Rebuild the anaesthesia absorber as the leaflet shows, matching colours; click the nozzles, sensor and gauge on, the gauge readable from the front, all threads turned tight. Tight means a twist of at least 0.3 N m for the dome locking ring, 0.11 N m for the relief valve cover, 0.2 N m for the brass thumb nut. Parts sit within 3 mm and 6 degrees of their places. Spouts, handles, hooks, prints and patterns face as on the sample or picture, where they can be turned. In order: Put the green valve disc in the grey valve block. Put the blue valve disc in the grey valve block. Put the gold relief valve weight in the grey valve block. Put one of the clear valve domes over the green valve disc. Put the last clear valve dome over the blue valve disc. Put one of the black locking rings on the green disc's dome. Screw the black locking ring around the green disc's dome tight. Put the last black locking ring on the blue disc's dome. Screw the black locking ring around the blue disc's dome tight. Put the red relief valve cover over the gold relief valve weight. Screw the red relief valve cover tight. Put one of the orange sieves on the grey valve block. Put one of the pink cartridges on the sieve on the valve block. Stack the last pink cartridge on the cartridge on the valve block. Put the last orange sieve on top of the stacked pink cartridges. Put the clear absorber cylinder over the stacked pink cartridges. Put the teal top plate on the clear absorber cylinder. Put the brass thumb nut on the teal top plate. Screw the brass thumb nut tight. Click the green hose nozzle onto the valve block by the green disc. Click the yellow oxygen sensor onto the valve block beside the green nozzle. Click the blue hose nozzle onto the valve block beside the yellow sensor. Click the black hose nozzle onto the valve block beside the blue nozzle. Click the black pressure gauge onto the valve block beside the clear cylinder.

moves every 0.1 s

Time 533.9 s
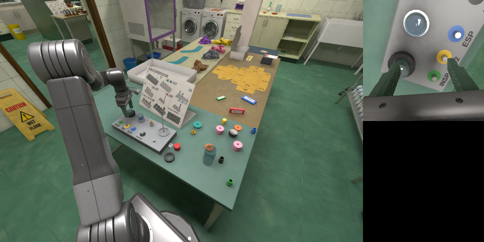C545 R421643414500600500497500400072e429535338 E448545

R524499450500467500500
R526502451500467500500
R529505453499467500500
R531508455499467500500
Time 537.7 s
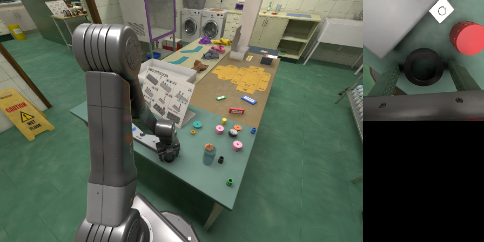C545 R481671355500600500595500532075e461526330 E448545

R500500499500500500460
R500500500500500500460
hold
R499499499500500500460
R499499499500500500490
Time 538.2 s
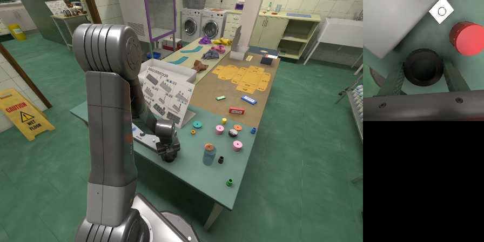C545 R481671356500600500595500532057e461526330 E448545

R500499499500500500490
R500500500500500500490
hold
hold
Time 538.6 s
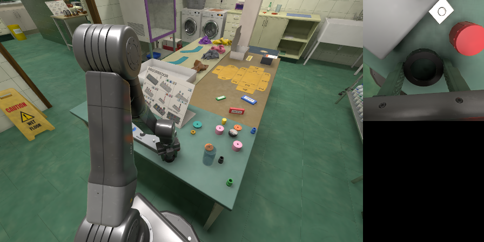C545 R481671356500600500595500532057e461526330 E448545

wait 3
R499491499500499500500
R499482499500497500500
R496471500500488500500
R492464503500478500500
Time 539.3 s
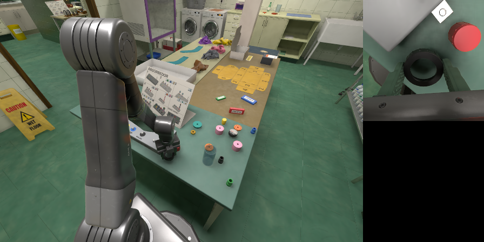C545 R481664356500600500592500539057e460521324 E448545

R482464510500469500500
R473470516500462500500
R466478521500459500500
R462483525500460500500
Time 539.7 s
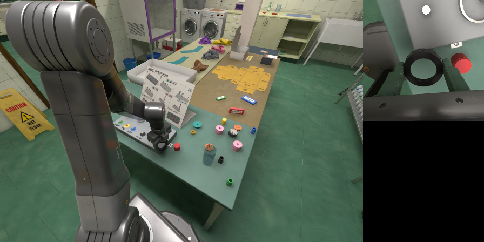C545 R473652361500600500566500576057e453516314 E448545

R462487528501460500500
R463489531501459501500
R465490533500459501500
R467490535500460500500
